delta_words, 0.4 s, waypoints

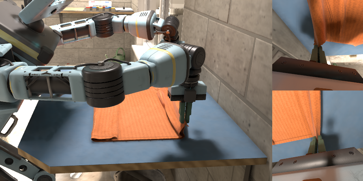R 168 435 915, 1 100 1, 99 -1 13, 6. L 191 401 1464, 17 90 40, -92 0 39, 3. Base. Camera 1302, 1 35 94, 100 -3 0

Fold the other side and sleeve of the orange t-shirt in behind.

R left 3 near 1 tipaway 0 open 2 L left 43 up 5 tipnear 7 ccw 10 tipleft 2 close 3
